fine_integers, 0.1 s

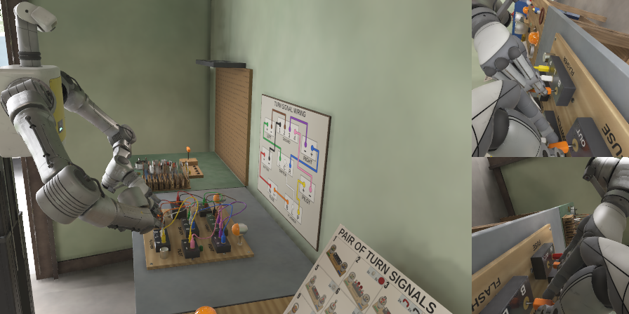R 448 -144 72, 64 22 -74, -24 97 8, 1, tips 16 38 134, 17 61 135, 7 49 67, -11 46 60. L 449 -35 73, 67 4 -74, -12 99 -5, 1, tips 16 -38 134, 17 -61 136, 7 -48 70, -11 -46 62. Base. Camera 347 -1417 680, 28 92 -27, 96 -28 3
44770,-14424,7190,-2575,24003,2089,87,1647,3773,13383,1731,6068,13533,700,4892,6743,-1099,4645,5993,44937,-3461,7286,-1721,24044,-75,69,1639,-3760,13439,1711,-6140,13612,720,-4759,7031,-1107,-4566,6232,0,0,0

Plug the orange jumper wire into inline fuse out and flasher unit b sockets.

44672,-14439,6992,-2561,23981,2103,33,1147,5073,12983,2024,4700,13043,692,4868,6807,-1096,4591,6003,44607,-3487,7013,-1717,24043,-67,0,1945,-4497,13239,1815,-5314,13305,716,-4759,7044,-1109,-4563,6241,-3,5,2
